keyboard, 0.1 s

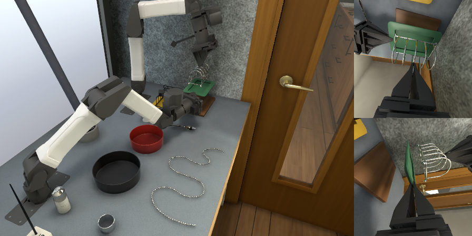R 77 541 984, 65 2 76, 1 -100 2, 3. L 106 435 1066, 31 94 -14, 41 0 91, 3. Camera 1427, 1 56 83, 100 -1 0

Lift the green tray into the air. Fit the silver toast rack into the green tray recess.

R> a3 r1 w3 x3 L> x3
